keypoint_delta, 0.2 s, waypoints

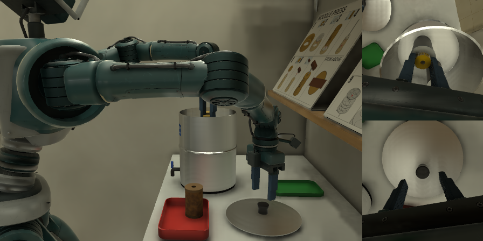R 221 364 792, 0 100 0, 36 0 -93, 62. L 86 192 1004, 0 100 0, -73 0 68, 28. Base. Camera 448, 0 20 98, 100 2 0

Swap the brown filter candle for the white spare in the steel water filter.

R500500500 L500500499525500505476500499 B500500500
